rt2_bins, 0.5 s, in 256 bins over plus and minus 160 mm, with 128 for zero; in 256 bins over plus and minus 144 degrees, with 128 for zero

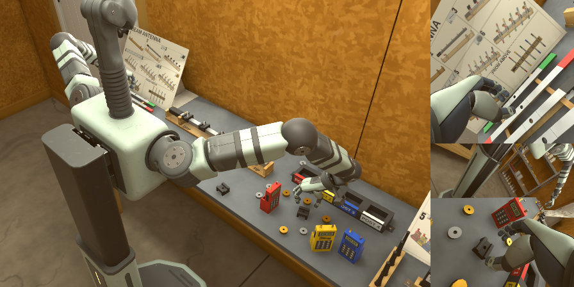R 424 -406 67, 1 0 -100, -32 95 0, 46, tips 13 10 104, 20 69 105, 5 68 105, -8 34 55. L 454 598 77, -1 0 -100, -100 0 1, 20, tips 13 -23 105, 20 -56 105, 5 -56 105, -8 -33 56. Base. Camera -376 -762 1031, 55 53 -65, 68 -73 -2

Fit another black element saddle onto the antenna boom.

0 125 133 95 128 128 128 110 128 128 128 128 128 128 128 128 128 128 128 128 128 128 128 128 128 128 191 128 128 128 128 128 128 128 128 128 128 128 128 128 128 128
